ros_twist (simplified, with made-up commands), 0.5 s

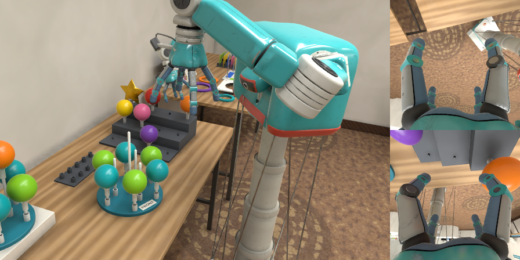R 262 -503 1010, -28 26 -92, -96 -9 26, 112, tips 0 -63 123, 62 0 123, 0 63 123, -63 0 123. L 439 331 1324, 0 0 -100, 0 -100 0, 126, tips 0 73 123, 73 0 123, 0 -73 123, -73 0 123. Base. Camera 622 1058 1602, -25 -87 -43, -97 25 7

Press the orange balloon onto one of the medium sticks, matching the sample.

right_twist: {linear: {x: -0.094, y: -0.166, z: -0.036}, angular: {x: -0.01, y: 0.00, z: 0.42}}
right_gripper: {position: 0.112}
right_thumb: {thumb_x: 0.000, thumb_y: 0.000, thumb_z: 0.000}
right_index: {index_x: 0.000, index_y: 0.000, index_z: 0.000}
right_middle: {middle_x: 0.000, middle_y: 0.000, middle_z: 0.000}
right_ring: {ring_x: 0.000, ring_y: 0.000, ring_z: 0.000}
left_twist: {linear: {x: -0.001, y: 0.000, z: 0.000}, angular: {x: 0.00, y: 0.00, z: 0.00}}
left_gripper: {position: 0.126}
left_thumb: {thumb_x: 0.000, thumb_y: 0.000, thumb_z: 0.000}
left_index: {index_x: 0.000, index_y: 0.000, index_z: 0.000}
left_middle: {middle_x: 0.000, middle_y: 0.000, middle_z: 0.000}
left_ring: {ring_x: 0.000, ring_y: 0.000, ring_z: 0.000}
cmd_vel: {linear: {x: 0.000, y: 0.000}, angular: {z: 0.000}}
